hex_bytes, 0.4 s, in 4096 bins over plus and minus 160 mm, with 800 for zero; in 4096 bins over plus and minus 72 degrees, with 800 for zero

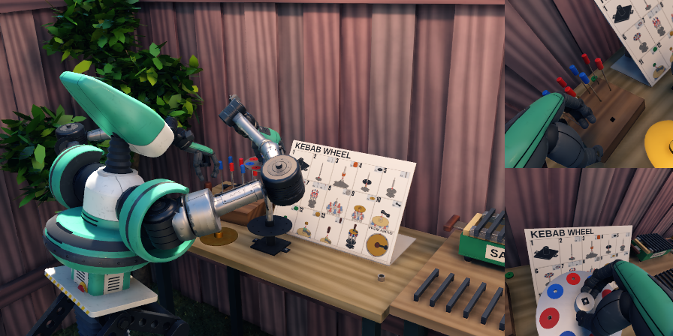R 19 575 1590, -4 93 36, 99 -2 15, 23, tips 15 27 124, 24 65 126, 6 65 125, -10 43 56, -22 42 51. L -193 714 1811, 10 98 -15, -82 0 -57, 34, tips 15 -22 125, 24 -71 125, 6 -71 125, -10 -40 66, -22 -39 60. Base. Camera 888, -2 36 93, 100 5 0

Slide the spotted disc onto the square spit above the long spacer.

7A97FC8E1800800800E94800800800800800800800800800800800800800800800800800800800800800A4F800800800800800800800800800800800800800800800800800800
